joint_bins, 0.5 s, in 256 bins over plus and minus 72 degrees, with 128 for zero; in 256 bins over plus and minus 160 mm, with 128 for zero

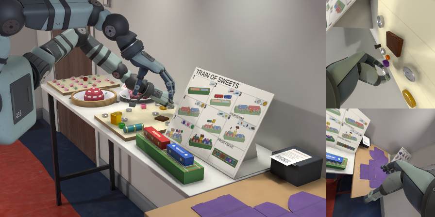R joints 152 11 48 88 55 -26 -15, 550 -88 328, 0 0 -100, 100 0 0, 81, tips 13 -10 103, 18 89 104, 3 90 105, -11 90 102. L joints 150 68 -15 92 -8 15 -121, 513 598 55, 36 67 -65, -89 47 0, 13, tips 13 -20 104, 13 -56 105, 6 -37 57, -8 -34 51. Torso joints 624. Base. Camera 729 -1238 685, -12 94 -33, 99 13 1

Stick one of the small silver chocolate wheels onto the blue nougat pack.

128 128 128 128 128 128 128 255 128 128 128 128 128 128 128 128 128 128 128 128 142 108 126 154 143 120 156 0 128 128 128 128 128 128 128 128 128 128 127 127 129 128 128 128
